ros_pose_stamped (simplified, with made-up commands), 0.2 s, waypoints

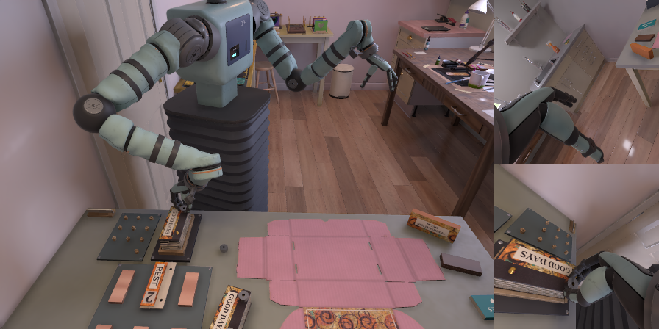R 69 -432 899, 0 0 -100, -99 14 0, 15, tips 13 25 104, 19 54 105, 5 52 105. L 525 184 1116, 0 0 -100, -100 0 0, 81, tips 13 10 103, 18 -89 104, 3 -90 105. Base. Camera 527 -976 1519, -34 75 -57, 92 40 -3
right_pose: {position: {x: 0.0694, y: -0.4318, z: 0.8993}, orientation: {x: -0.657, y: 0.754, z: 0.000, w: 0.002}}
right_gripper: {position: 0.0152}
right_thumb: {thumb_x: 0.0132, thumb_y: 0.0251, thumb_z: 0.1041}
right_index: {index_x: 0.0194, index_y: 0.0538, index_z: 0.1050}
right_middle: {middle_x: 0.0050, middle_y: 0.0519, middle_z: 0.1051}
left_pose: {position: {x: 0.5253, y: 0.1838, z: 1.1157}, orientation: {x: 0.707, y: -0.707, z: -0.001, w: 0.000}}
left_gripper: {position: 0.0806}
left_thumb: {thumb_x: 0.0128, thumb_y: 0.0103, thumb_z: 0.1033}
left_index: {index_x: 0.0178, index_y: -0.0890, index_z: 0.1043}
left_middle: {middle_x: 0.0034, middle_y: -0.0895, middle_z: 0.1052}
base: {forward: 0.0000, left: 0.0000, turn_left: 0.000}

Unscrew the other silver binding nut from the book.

right_pose: {position: {x: 0.0694, y: -0.4318, z: 0.8993}, orientation: {x: -0.799, y: 0.601, z: -0.002, w: 0.001}}
right_gripper: {position: 0.0002}
right_thumb: {thumb_x: 0.0134, thumb_y: 0.0369, thumb_z: 0.1008}
right_index: {index_x: 0.0185, index_y: 0.0470, index_z: 0.1031}
right_middle: {middle_x: 0.0049, middle_y: 0.0462, middle_z: 0.1029}
left_pose: {position: {x: 0.5243, y: 0.1831, z: 1.1163}, orientation: {x: 0.707, y: -0.707, z: -0.001, w: 0.000}}
